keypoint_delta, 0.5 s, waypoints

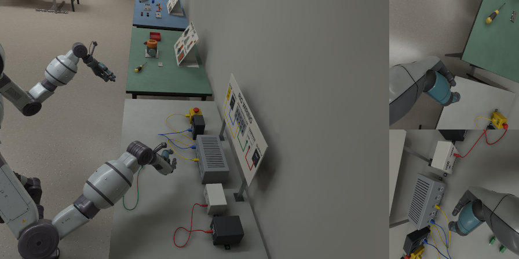R 17 946 870, 31 35 88, 42 78 -46, 8, tips 22 38 153, 23 79 154, 9 54 93. L -417 918 1492, 89 37 -26, 23 -86 -45, 10, tips 22 -36 153, 23 -80 155, 9 -54 93. Base. Camera 1885, 9 65 75, 99 -14 0

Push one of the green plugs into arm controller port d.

R432499492460543492473521498t500500500i500500500m500500500 L500500500501497498499505502t500500500i500500500m500500500
